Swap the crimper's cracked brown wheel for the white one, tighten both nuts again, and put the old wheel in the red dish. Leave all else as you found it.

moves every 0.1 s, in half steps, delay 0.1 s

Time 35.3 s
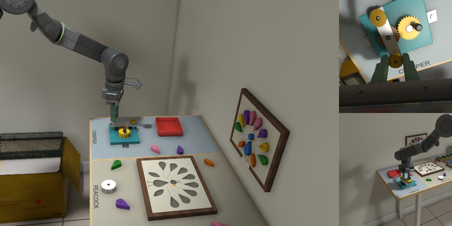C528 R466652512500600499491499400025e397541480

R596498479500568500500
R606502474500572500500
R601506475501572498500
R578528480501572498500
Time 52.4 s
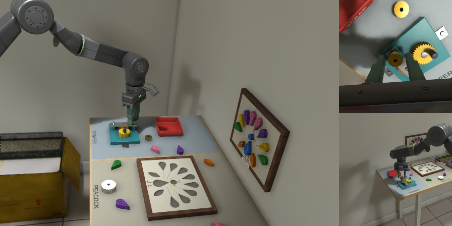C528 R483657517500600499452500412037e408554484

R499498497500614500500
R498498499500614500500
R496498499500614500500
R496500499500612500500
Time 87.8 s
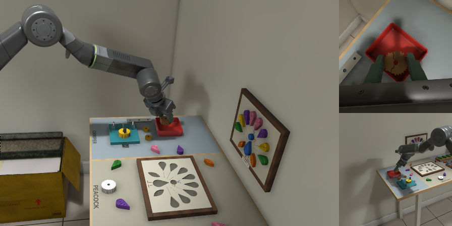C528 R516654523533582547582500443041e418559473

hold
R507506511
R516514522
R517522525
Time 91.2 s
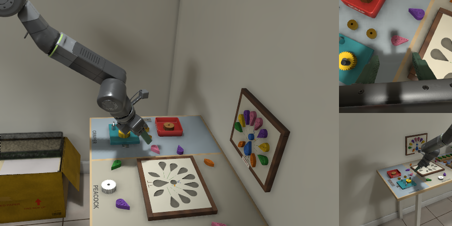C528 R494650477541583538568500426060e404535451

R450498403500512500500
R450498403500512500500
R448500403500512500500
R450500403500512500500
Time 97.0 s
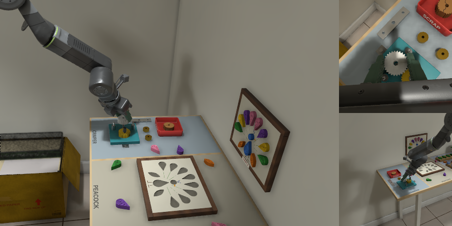C528 R474654517529582549587499450040e398535468

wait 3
R497498497
hold
hold
R499496497
hold
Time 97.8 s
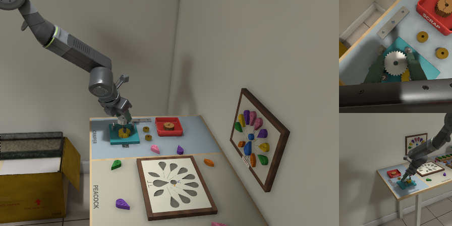C528 R474654516529582549587500450040e398535468

R499500497
R498504499502500501500
R498506499
R499506497
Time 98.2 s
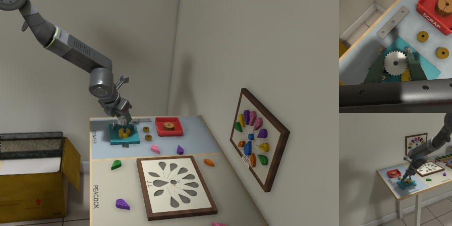C528 R474654516528582550587500450040e398536468

R499506497
R498506499
R498504499
hold
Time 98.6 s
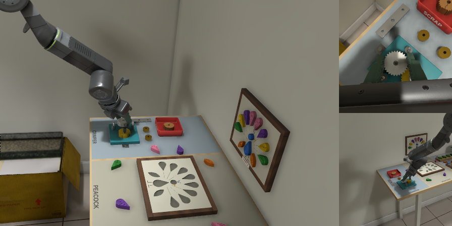C528 R474656516528582550587500450040e399536468

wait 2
R499510497
R499520497
R499524497
R498520499
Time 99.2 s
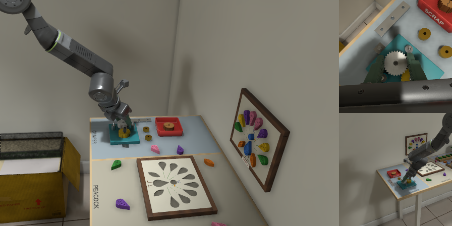C528 R474659516528582550587500450040e401538469

R498512499
hold
hold
R499500497500500500510
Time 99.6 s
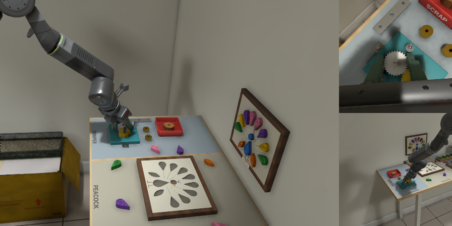C528 R474662516528582550587500450040e402540470

R499500497500500500508
hold
hold
hold
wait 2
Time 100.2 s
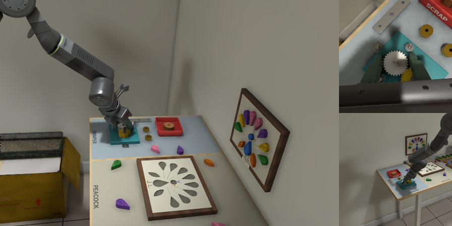C528 R475662516528582550587500450048e403540470

hold
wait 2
R498480499
R498462499
R496454499
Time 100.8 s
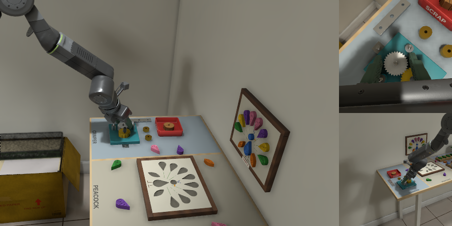C528 R475659516528582550587500450048e402539469

R498452499499498497500
R501454503494492492500
R504460508487484483500
R506474508468462464500
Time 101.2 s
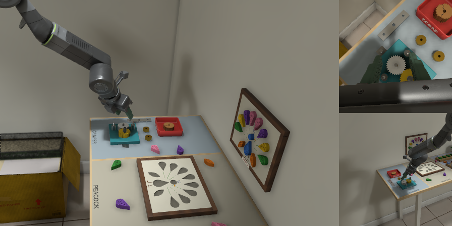C528 R475650517530582548589495454048e396534468

R506486508450440447500
R505494510443428445500
R504494512443424449500
R504496512449424458500
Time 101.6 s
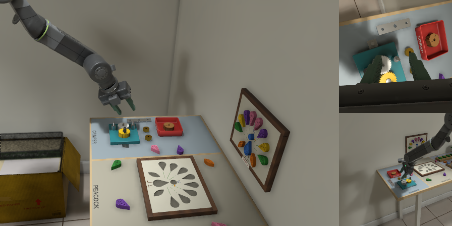C528 R476647519542584534588453508048e391533473

R507498511453422463500
R509498511456420468500
R506498513455420470500
R505498510455420470500
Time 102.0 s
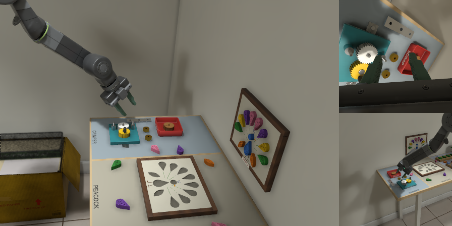C528 R478647523546584530548448570048e391534476

R507498511457420471500
R507498511457420471500
R506498513455418470500
R506498513455418470500
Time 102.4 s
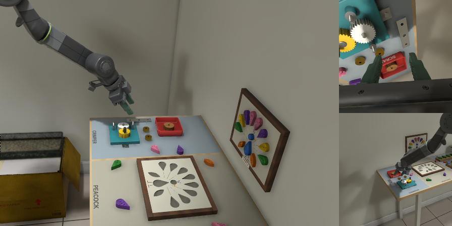C528 R480647525546584530485474595048e391535478

R507496511457420471500
R507498511457420471500
R507498511455420470500
R507498511455418470500
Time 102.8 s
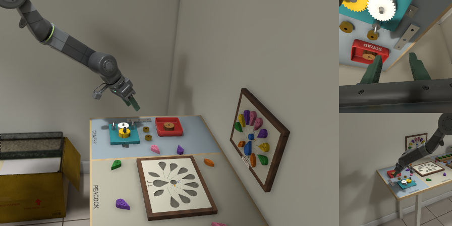C528 R482647528546584530429513570048e392537479

R504498512455418472500
R506496513455420470500
R507498511457420471500
R507498511457418471500
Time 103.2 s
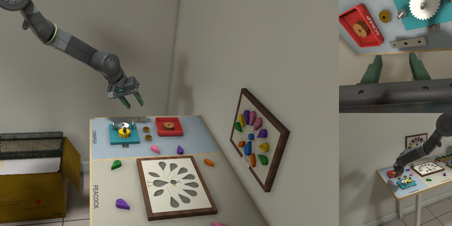C528 R484647531546584530411546506048e393539481

R506498513455418470500
R504498512455420470500
R506496513455420470500
R507498511453420470500
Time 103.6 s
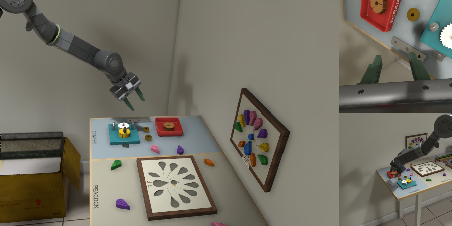C528 R485647534546584529441553440048e394540483

R507500511449420468500
R507500511439424467500
R505506510434430465500
R504526512446448473500
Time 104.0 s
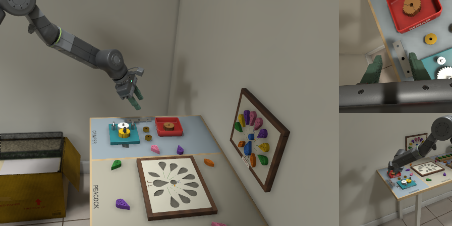C528 R487647537550584521500525403048e395543486

R506544513463468483500
R504548506482484492500
R500540500
R499522497
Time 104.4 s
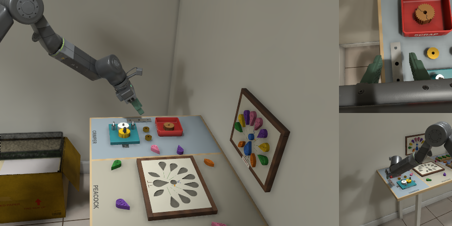C528 R489657539556582513523499403048e397550492

hold
hold
hold
R498512499501500498489
R498526499
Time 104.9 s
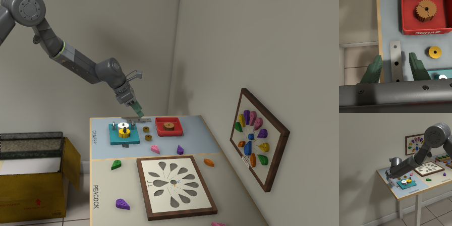C528 R489659539556582513523500403048e398552492

R497530497
R497524497502500501500
R499518497
R499514497
